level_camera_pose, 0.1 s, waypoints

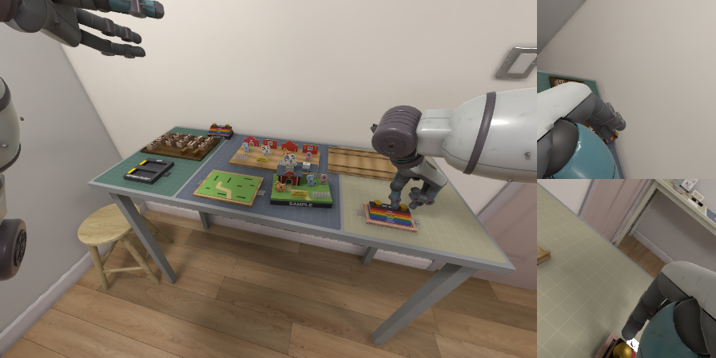R 390 400 399, 0 100 -1, 100 0 -9, 16, tips 21 33 153, 23 83 155, 9 55 88. L -228 4 443, 72 21 66, 69 -33 -64, 119, tips 21 14 152, 30 -130 154, 6 -130 154. Base. Camera 450, 0 62 79, 100 0 0
R598600350500600499600500491016t500500500i500500500m500500500 L443501361572521566569467436119t500500500i500500500m500500500 B500500500

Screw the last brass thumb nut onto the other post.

Rm500500503
